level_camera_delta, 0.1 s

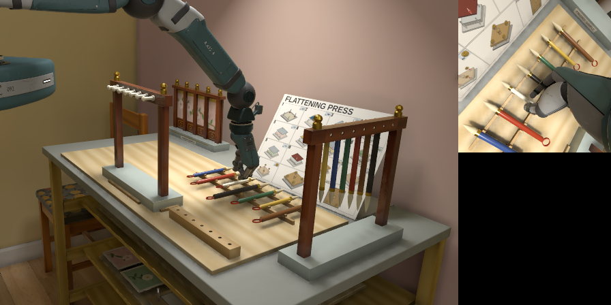R 46 398 1182, -30 80 52, 48 60 -64, 7, tips 15 31 124, 16 61 125, 6 44 74. Base. Camera 462, 1 28 96, 100 -5 0

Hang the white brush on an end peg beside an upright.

R500507500500500500501t500500500i500501500m500500500 B500500500
